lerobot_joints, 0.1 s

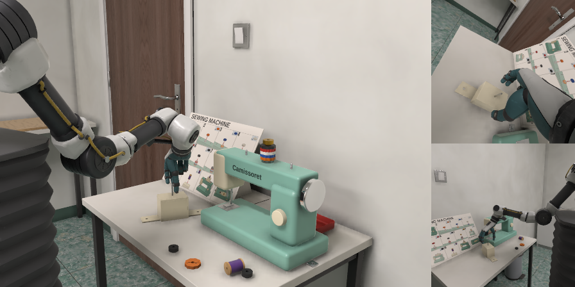R joints 31 -2 71 25 -77 -48, 575 -133 112, -1 0 -100, 67 74 0, 72, tips 15 3 124, 24 90 125, 6 91 125, -10 40 66, -21 39 60. Torso joints 400. Base. Camera -429 -879 559, 84 49 -24, 51 -86 1
{"j1.pos": 31.2, "j2.pos": -2.2, "j3.pos": 71.4, "j4.pos": 25.0, "j5.pos": -76.8, "j6.pos": -47.6, "grip.pos": 76, "thumb_x.pos": 14.7, "thumb_y.pos": 2.9, "thumb_z.pos": 124.0, "index_x.pos": 24.1, "index_y.pos": 90.2, "index_z.pos": 125.2, "middle_x.pos": 6.2, "middle_y.pos": 90.7, "middle_z.pos": 125.5, "ring_x.pos": -9.7, "ring_y.pos": 40.4, "ring_z.pos": 65.8, "little_x.pos": -21.0, "little_y.pos": 38.7, "little_z.pos": 59.9, "t1.pos": 400.0, "forward.pos": 0.0, "left.pos": 0.0, "turn_left.pos": 0.0}

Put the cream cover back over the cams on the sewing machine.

{"j1.pos": 31.5, "j2.pos": -2.2, "j3.pos": 69.2, "j4.pos": 25.9, "j5.pos": -75.0, "j6.pos": -49.4, "grip.pos": 75, "thumb_x.pos": 14.7, "thumb_y.pos": 2.9, "thumb_z.pos": 124.0, "index_x.pos": 24.1, "index_y.pos": 90.4, "index_z.pos": 125.2, "middle_x.pos": 6.1, "middle_y.pos": 90.8, "middle_z.pos": 125.5, "ring_x.pos": -9.8, "ring_y.pos": 41.2, "ring_z.pos": 65.1, "little_x.pos": -20.7, "little_y.pos": 38.7, "little_z.pos": 59.9, "t1.pos": 400.1, "forward.pos": -0.1, "left.pos": 0.1, "turn_left.pos": 0.0}
